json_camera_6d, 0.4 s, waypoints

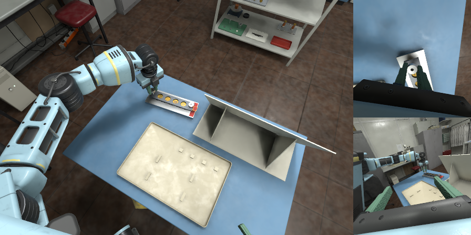R 103 285 409, -52 -72 46, 85 -44 29, 110. L -114 -130 876, -1 47 88, 78 -55 30, 24. Base. Camera 783, 1 -47 -88
{"right": {"position": [0.103, 0.285, 0.409], "rotation": [0.008, -0.541, -0.841, 0.852, -0.437, 0.289], "gripper": 0.110}, "left": {"position": [-0.114, -0.130, 0.876], "rotation": [-0.624, -0.693, 0.361, 0.782, -0.547, 0.299], "gripper": 0.024}, "base": [0.000, 0.000, 0.000]}

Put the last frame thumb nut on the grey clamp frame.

{"right": {"position": [0.103, 0.285, 0.409], "rotation": [0.008, -0.540, -0.841, 0.852, -0.437, 0.288], "gripper": 0.110}, "left": {"position": [-0.115, -0.126, 0.884], "rotation": [-0.623, -0.693, 0.361, 0.782, -0.547, 0.298], "gripper": 0.001}, "base": [0.000, 0.000, 0.000]}
